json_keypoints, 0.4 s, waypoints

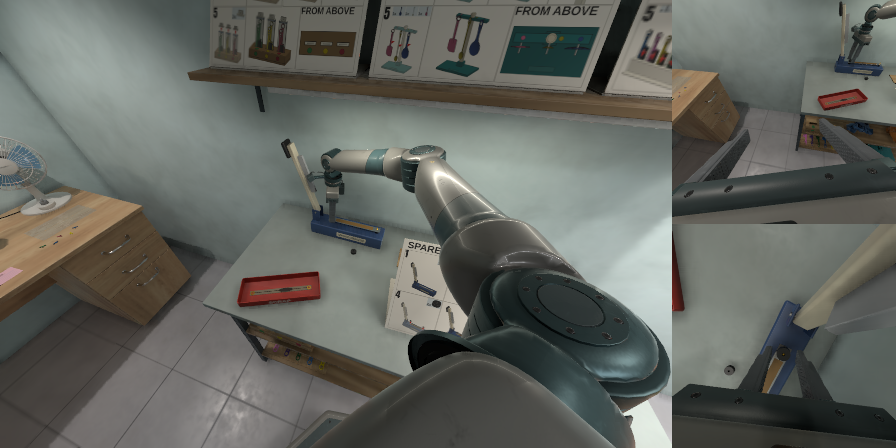R 723 -469 96, 2 1 -100, 79 -61 1, 44. L 535 385 343, 57 -52 -63, -62 -78 9, 128. Base. Head -36 43. Camera 122 -48 732, 59 -43 -68, -59 -81 0
{"right": {"points": [720.5, -469.9, 216.0, 697.5, -449.6, 95.7, 748.0, -488.4, 96.4]}, "left": {"points": [466.4, 447.4, 419.4, 489.4, 327.0, 349.7, 580.5, 442.9, 336.7]}, "base": [0.0, 0.0, 0.000], "head": [-0.629, 0.751]}

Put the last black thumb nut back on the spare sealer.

{"right": {"points": [710.1, -469.4, 247.7, 683.6, -453.7, 127.4, 740.6, -482.1, 128.0]}, "left": {"points": [466.4, 447.5, 419.3, 489.4, 327.1, 349.6, 580.5, 443.0, 336.7]}}
